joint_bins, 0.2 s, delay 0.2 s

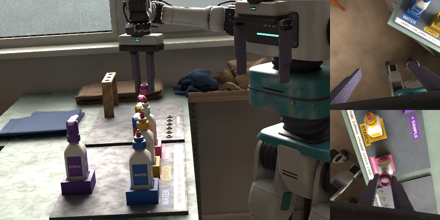R joints 98 65 -82 116 100 -102 -158, 390 -291 224, -1 0 -100, 52 -86 0, 33. L joints 135 46 -106 113 -55 95 -116, 361 187 333, 0 0 -100, 0 -100 0, 128. Torso joints 392. Base. Camera 1236 1092 610, -53 -80 -27, -82 57 -6

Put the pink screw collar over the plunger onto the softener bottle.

121 129 125 130 122 134 125 48 128 128 128 128 128 128 128 255 128 128 128 128
